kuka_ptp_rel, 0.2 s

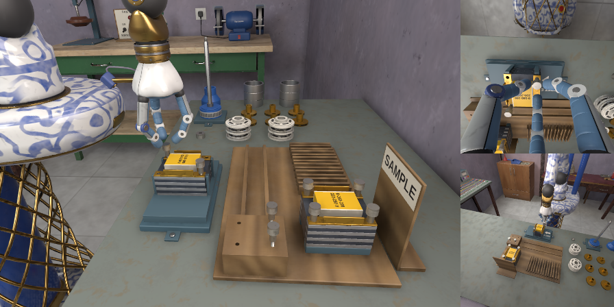R joints 17 21 7 138 -6 22 -66, 359 -50 110, 0 1 -100, 47 88 0, 23, tips 0 -20 147, 17 9 146, -17 10 146. Torso joints 576. Base. Camera 541 -579 355, -9 88 -47, 100 8 -3

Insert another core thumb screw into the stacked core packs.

PTP_REL {A1 5.60, A2 0.70, A3 5.95, A4 0.09, A5 -5.73, A6 -0.23, A7 -17.22}
GRIP(23.9)
